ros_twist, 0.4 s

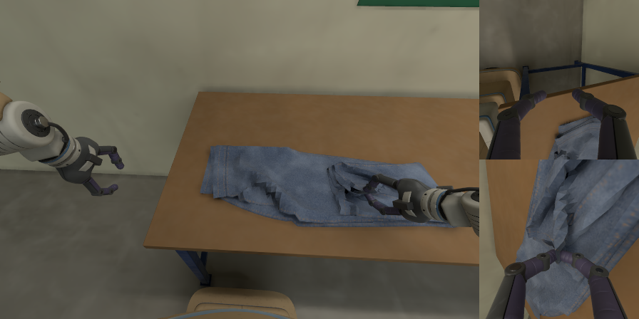R 399 -325 866, 61 22 -76, -71 -27 -65, 0, tips 0 -9 143, 0 7 143. L 377 334 921, 34 0 -94, 94 0 34, 39, tips 0 28 146, 0 -27 147. Base. Head 3 49. Camera 103 4 1319, 66 4 -75, 6 -100 0

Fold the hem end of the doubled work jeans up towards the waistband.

right_twist: {linear: {x: -0.014, y: 0.027, z: 0.039}, angular: {x: 0.03, y: -0.03, z: -0.21}}
right_gripper: {position: 0.000}
right_thumb: {thumb_x: 0.000, thumb_y: 0.000, thumb_z: 0.000}
right_index: {index_x: 0.000, index_y: 0.000, index_z: 0.000}
left_twist: {linear: {x: 0.000, y: 0.000, z: 0.000}, angular: {x: 0.00, y: 0.00, z: 0.00}}
left_gripper: {position: 0.039}
left_thumb: {thumb_x: 0.000, thumb_y: 0.000, thumb_z: 0.000}
left_index: {index_x: 0.000, index_y: 0.000, index_z: 0.000}
cmd_vel: {linear: {x: 0.000, y: 0.000}, angular: {z: 0.000}}
head: {pan: 0.00, tilt: 0.00}
